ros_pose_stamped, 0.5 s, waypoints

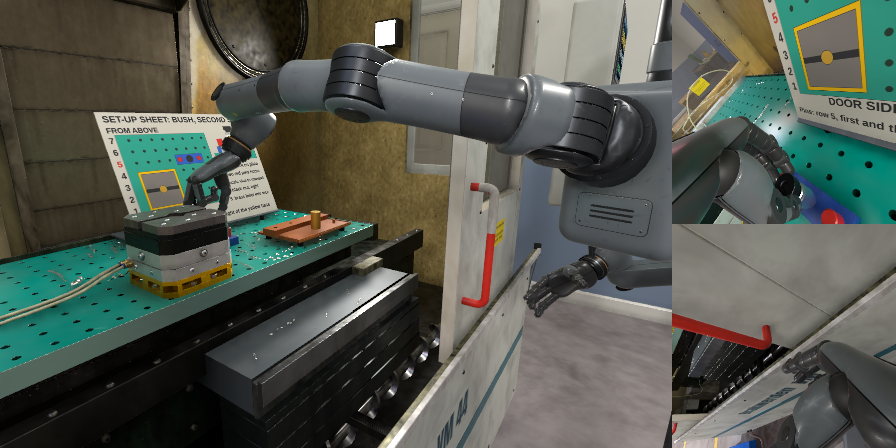R 215 -81 840, -37 92 -8, 78 27 -56, 96, tips 17 -13 122, 29 106 123, 6 107 125, -18 107 121. L 640 560 1029, -1 1 -100, -12 -99 0, 20, tips 17 -29 123, 25 -65 124, 6 -65 123, -13 -40 61. Base. Camera -203 789 1216, 81 -53 -25, -55 -83 -1
right_pose: {position: {x: 0.2145, y: -0.0808, z: 0.8396}, orientation: {x: -0.572, y: -0.460, z: -0.196, w: 0.651}}
right_gripper: {position: 0.0960}
right_thumb: {thumb_x: 0.0169, thumb_y: -0.0127, thumb_z: 0.1219}
right_index: {index_x: 0.0291, index_y: 0.1061, index_z: 0.1235}
right_middle: {middle_x: 0.0056, middle_y: 0.1071, middle_z: 0.1246}
right_ring: {ring_x: -0.0180, ring_y: 0.1069, ring_z: 0.1210}
left_pose: {position: {x: 0.6397, y: 0.5604, z: 1.0285}, orientation: {x: -0.998, y: 0.062, z: 0.006, w: 0.003}}
left_gripper: {position: 0.0197}
left_thumb: {thumb_x: 0.0167, thumb_y: -0.0287, thumb_z: 0.1231}
left_index: {index_x: 0.0252, index_y: -0.0650, index_z: 0.1242}
left_middle: {middle_x: 0.0056, middle_y: -0.0649, middle_z: 0.1234}
left_ring: {ring_x: -0.0132, ring_y: -0.0403, ring_z: 0.0606}
base: {forward: 0.0000, left: 0.0000, turn_left: 0.000}

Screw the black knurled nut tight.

right_pose: {position: {x: 0.2140, y: -0.0804, z: 0.8398}, orientation: {x: -0.572, y: -0.461, z: -0.197, w: 0.650}}
right_thumb: {thumb_x: 0.0168, thumb_y: -0.0127, thumb_z: 0.1219}
right_index: {index_x: 0.0291, index_y: 0.1059, index_z: 0.1235}
right_middle: {middle_x: 0.0056, middle_y: 0.1070, middle_z: 0.1246}
right_ring: {ring_x: -0.0180, ring_y: 0.1068, ring_z: 0.1211}
left_pose: {position: {x: 0.6381, y: 0.5616, z: 1.0293}, orientation: {x: -0.876, y: 0.482, z: 0.002, w: 0.001}}
left_gripper: {position: 0.0049}
left_thumb: {thumb_x: 0.0177, thumb_y: -0.0426, thumb_z: 0.1191}
left_index: {index_x: 0.0242, index_y: -0.0573, index_z: 0.1222}
left_middle: {middle_x: 0.0056, middle_y: -0.0600, middle_z: 0.1214}
left_ring: {ring_x: -0.0133, ring_y: -0.0413, ring_z: 0.0574}
base: {forward: 0.0000, left: 0.0000, turn_left: 0.001}
